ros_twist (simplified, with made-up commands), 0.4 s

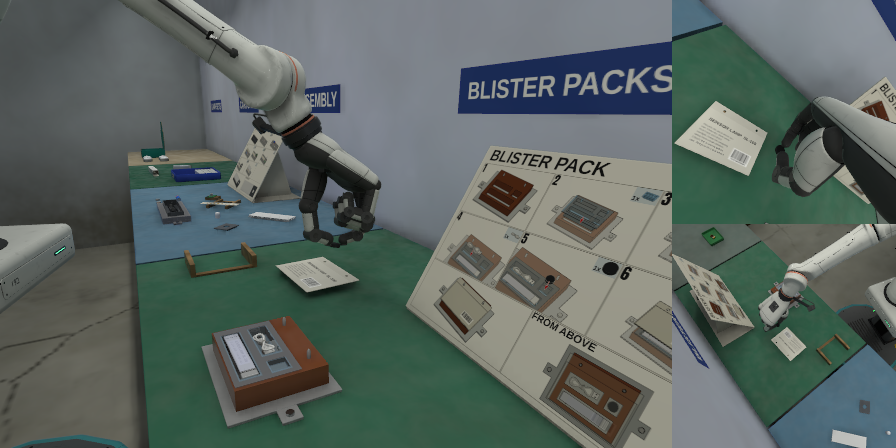R 713 -89 93, -8 -13 -99, 97 24 -11, 1, tips 24 49 155, 26 82 157, 9 62 97, -14 58 87, -31 57 78. Camera 589 -762 321, 17 95 -26, 98 -18 0

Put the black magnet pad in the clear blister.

twist: {linear: {x: -0.097, y: -0.229, z: -0.018}, angular: {x: 0.02, y: -0.05, z: 0.51}}
gripper: {position: 0.000}
thumb: {thumb_x: 0.000, thumb_y: 0.000, thumb_z: 0.000}
index: {index_x: 0.000, index_y: 0.000, index_z: 0.000}
middle: {middle_x: 0.000, middle_y: 0.000, middle_z: 0.000}
ring: {ring_x: 0.000, ring_y: 0.000, ring_z: 0.000}
little: {little_x: 0.000, little_y: 0.000, little_z: 0.000}
